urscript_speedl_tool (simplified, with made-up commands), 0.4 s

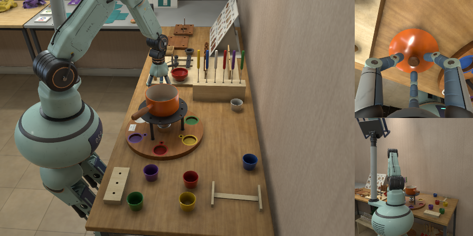R -109 831 1293, -1 100 0, -10 0 -100, 49, tips 0 -33 146, 28 16 146, -28 16 146. Base. Camera 882, -2 62 79, 100 3 0

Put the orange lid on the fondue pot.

speedl(in_tool([0.001, 0.000, 0.027, 0.00, 0.00, 0.00]), a=5)
rq_move(170)
set_thumb([0.000, 0.006, 0.001])
set_index([-0.005, -0.003, 0.001])
set_middle([0.005, -0.003, 0.001])
set_base([0.000, 0.000, 0.000])
